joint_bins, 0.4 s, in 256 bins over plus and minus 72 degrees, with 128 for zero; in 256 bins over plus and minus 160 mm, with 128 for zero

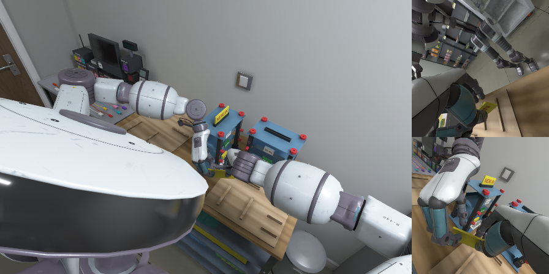R joints 111 27 -106 123 42 -55 79, 565 147 168, 2 15 -99, 80 59 10, 0, tips 22 49 153, 33 69 155, 9 69 154. L joints 107 70 -100 119 126 -63 -120, 521 209 173, 33 -37 -87, 82 57 6, 28, tips 21 -34 153, 33 -82 155, 9 -82 154. Torso joints 512. Base. Camera 68 -180 890, 54 51 -67, 72 -69 5

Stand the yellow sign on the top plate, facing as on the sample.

127 128 128 127 128 129 128 1 128 128 128 128 128 128 128 128 128 126 125 125 126 127 131 126 59 128 128 128 128 128 128 128 128 128 130 128 128 128
